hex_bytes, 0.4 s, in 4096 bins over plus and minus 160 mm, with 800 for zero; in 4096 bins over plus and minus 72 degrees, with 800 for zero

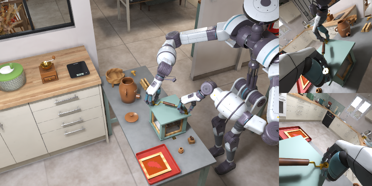R 80 1289 1372, 0 100 1, -78 0 -63, 24, tips 21 37 152, 34 81 155, 9 82 155. L 305 1289 1279, 0 100 -2, 100 0 -7, 18, tips 25 -41 151, 33 -80 153, 8 -78 153. Base. Camera 1514, -1 66 75, 100 1 0

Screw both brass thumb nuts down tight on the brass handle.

7FA7F080980580147FB4F80A7BD80780081A8008008217FA7F67F87FE80F802B7BFB37EB7EF7FC80381A800801810800800800800
